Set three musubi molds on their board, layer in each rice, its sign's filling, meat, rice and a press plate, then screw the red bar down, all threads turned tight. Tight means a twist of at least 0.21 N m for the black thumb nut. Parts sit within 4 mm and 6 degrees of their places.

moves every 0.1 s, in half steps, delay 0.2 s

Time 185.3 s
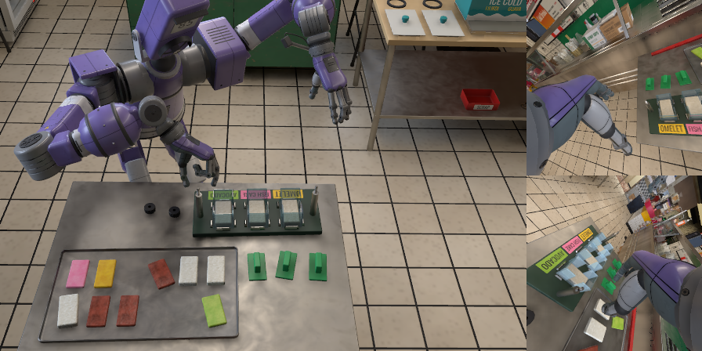C545 R466751500502593463600500505035t516512625i515581625m506543574r490540566e375725496 L548719542500600500450500587096t515512623i521394624m504394625r487393622e537688637

R411542441e404520546
R413542442
R412542439
R410544438
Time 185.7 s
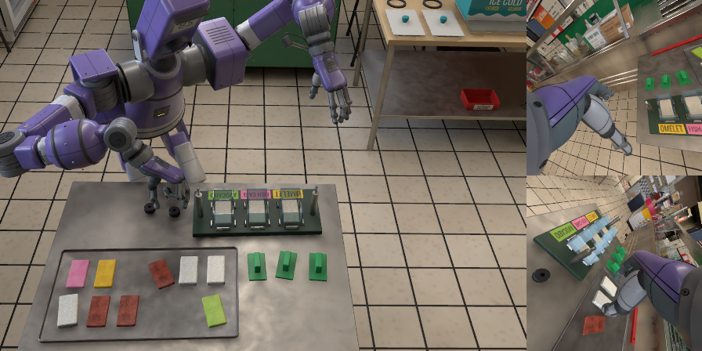C545 R448760488502593463600500506035t516512625i515581625m506543574r490540566e353730503 L548719542500600500450500587096t515512623i521394624m504394625r487393622e537688637

R409542440500502500500
R409542440
R411542441
R414544440
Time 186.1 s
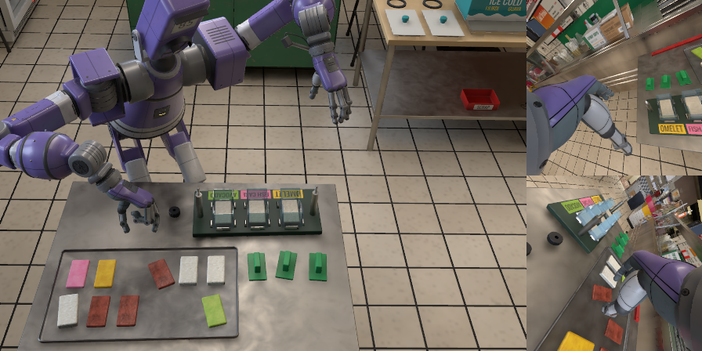C545 R429768475502593463600499505035t516512625i515581625m506543574r490540566e338733515 L548719542500600500450500587096t515512623i521394624m504394625r487393622e537688637

R422546446
R433546454
R458542473
R483532489
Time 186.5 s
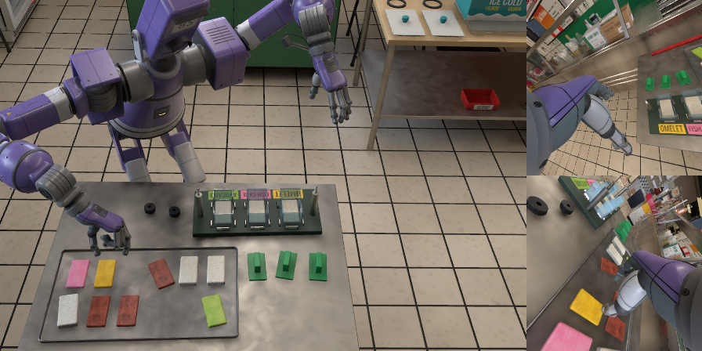C545 R414776465502593463600499505035t516512625i515581625m506543574r490540566e330733523 L548719542500600500450500587096t515512623i521394624m504394625r487393622e537688637

R496518498
R500508500
hold
R502500501
